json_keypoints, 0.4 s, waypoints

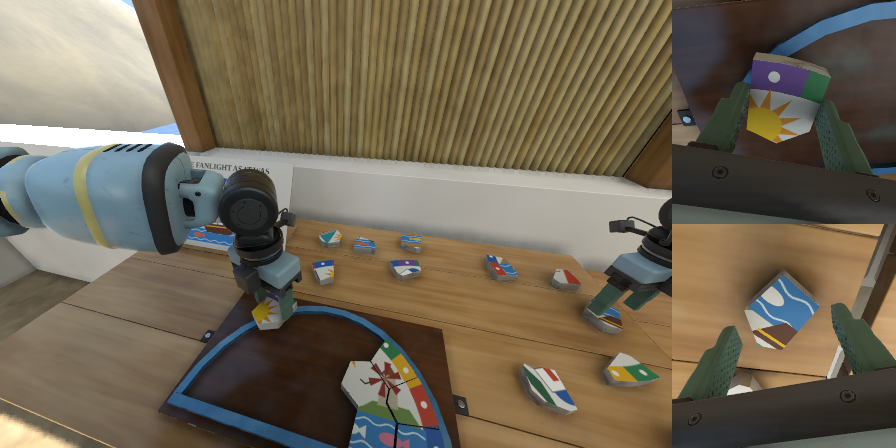R 548 -527 48, -1 0 -100, 21 -98 0, 75. L 482 137 81, 0 0 -100, -48 -88 0, 55. Base. Camera 229 6 426, 83 6 -55, 7 -100 0
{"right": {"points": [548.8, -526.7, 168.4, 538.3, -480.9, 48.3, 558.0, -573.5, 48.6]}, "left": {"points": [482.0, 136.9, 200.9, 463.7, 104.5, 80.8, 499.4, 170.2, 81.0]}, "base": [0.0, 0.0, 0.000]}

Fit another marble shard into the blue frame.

{"right": {"points": [548.7, -526.8, 168.0, 538.1, -480.9, 47.9, 557.8, -573.5, 48.1]}, "left": {"points": [462.0, 29.3, 201.1, 447.4, 8.2, 81.2, 475.6, 50.3, 81.0]}, "base": [-0.1, 0.0, 0.000]}
